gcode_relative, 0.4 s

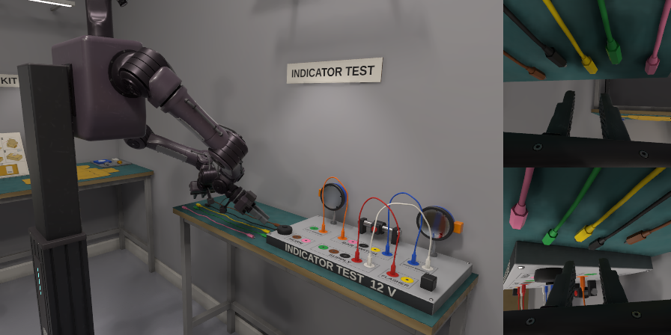R 540 -207 855, 45 -65 -62, 82 57 0, 27. L 534 213 854, 27 74 -62, -94 35 0, 28. Base. Camera -359 -1082 1316, 67 71 -21, 73 -68 1

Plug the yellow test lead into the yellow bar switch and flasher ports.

T1 G91 G1 X0.6 Y-0.4 Z0.0 A-0.2 B0.1 C0.0 S26.6
T2 G91 G1 X0.3 Y-0.1 Z-2.6 A0.3 B0.2 C-0.1 S27.5
